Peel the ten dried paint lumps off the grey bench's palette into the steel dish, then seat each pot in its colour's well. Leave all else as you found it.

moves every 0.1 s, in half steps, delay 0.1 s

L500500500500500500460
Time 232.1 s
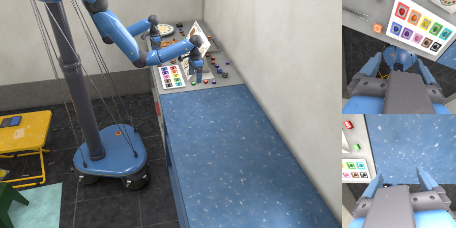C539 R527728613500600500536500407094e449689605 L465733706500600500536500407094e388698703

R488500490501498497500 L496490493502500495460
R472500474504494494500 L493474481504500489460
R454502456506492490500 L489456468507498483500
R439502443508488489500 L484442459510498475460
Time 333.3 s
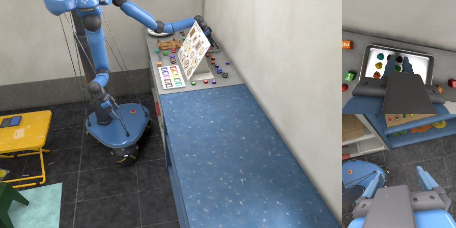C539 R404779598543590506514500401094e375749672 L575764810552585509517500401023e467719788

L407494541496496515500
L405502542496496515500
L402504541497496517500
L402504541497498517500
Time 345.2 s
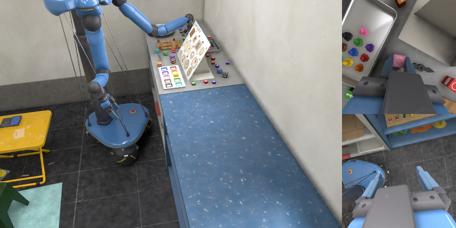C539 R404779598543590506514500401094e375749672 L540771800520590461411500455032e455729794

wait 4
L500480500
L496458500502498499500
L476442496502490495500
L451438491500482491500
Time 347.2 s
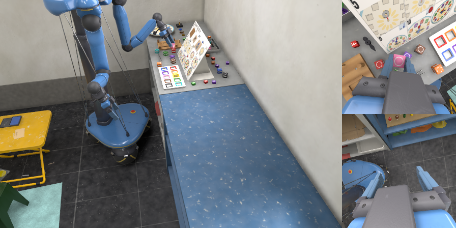C539 R404779598543590506514500401094e375749672 L492750768545587478450504413032e405749774

L485512401497478508500
L487514400498476510500
L487514400500476509500
L488512401501476506500
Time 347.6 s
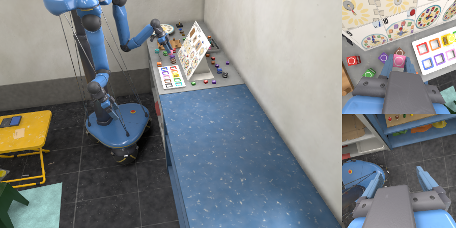C539 R404779598543590506514500401094e375749672 L489753746543589486467501406032e402749774

L488510401499476503500
L487510400498476501500
L488512401498476501500
L488512401498476501500
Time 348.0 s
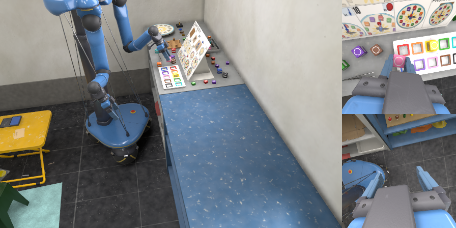C539 R404779598543590506514500401094e375749672 L486756723543590494486501401032e408748769

L488510401498476501500
L488512401498476501500
L487516404500478500500
L487520410499478498500
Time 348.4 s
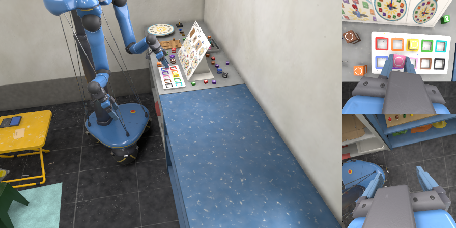C539 R404779598543590506514500401094e375749672 L484759701543590502505500400032e415746757

L491528440497484499500
L496534473498490501500
L499524494
hold
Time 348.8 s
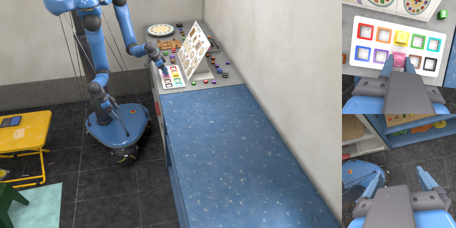C539 R404779598543590506514500401094e375749672 L482765690543590507516500401032e417744748

hold
hold
L500504500
L500508500
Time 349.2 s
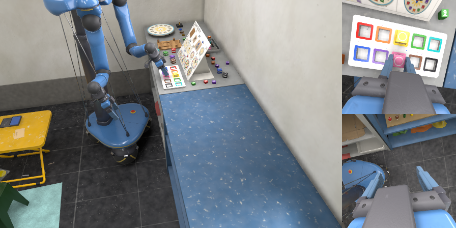C539 R404779598543590506514500401094e375749672 L482766690543590507516500401032e417744749

L500510500
L500512500
L500512500
L498512501
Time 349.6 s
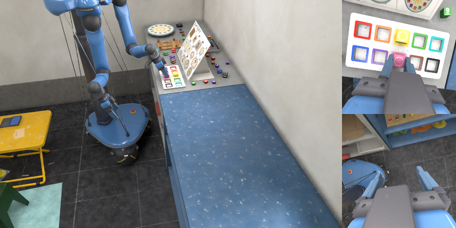C539 R404779598543590506514500401094e375749672 L482768690543590507516500401032e417744749

hold
hold
L500500500500500500510
L500500500500500500509
hold
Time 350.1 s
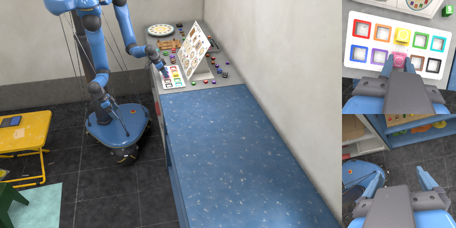C539 R404779598543590506514500401094e375749672 L482769690543590507516500401032e417744750

hold
L501496502
L501476506
L503460514500500500505
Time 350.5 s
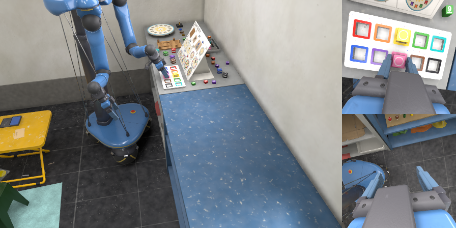C539 R404779598543590506514500401094e375749672 L482768691543590507516500401041e417744750

L508468547500502500500
L513484585500504500500
L515494604500506500500
L514498607
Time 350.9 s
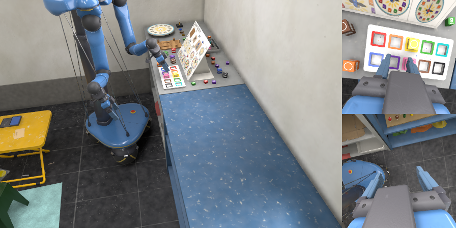C539 R404779598543590506514500401094e375749672 L484763704543590505513500401046e415746755

L514500607500504500500
L515500604502504499500
L515500604502504499500
L515500604502504499500
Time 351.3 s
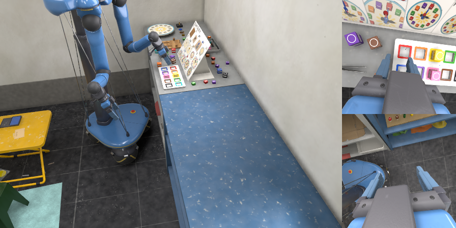C539 R404779598543590506514500401094e375749672 L487762728543590504510500400046e408748768

L515500604502504499500
L515500604500504500500
L515500604500504500500
L515500604502504499500
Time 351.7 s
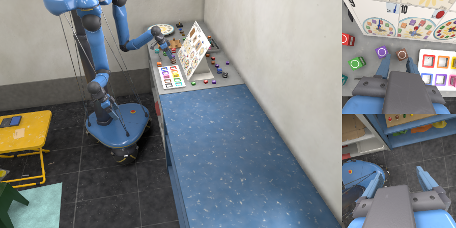C539 R404779598543590506514500401094e375749672 L490762751544590502506499400046e400749774

L515502604502504499500
L517500603502504499500
L515500604503504501500
L516502601501504502500
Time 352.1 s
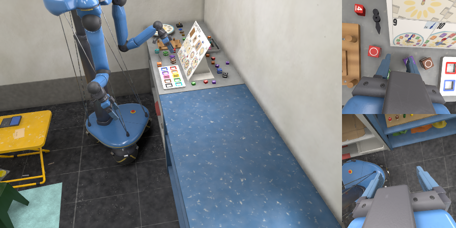C539 R404779598543590506514500401094e375749672 L493763774544590500502499400046e398749774

L514508582500504500500
L508514558
L503508530
L502502508
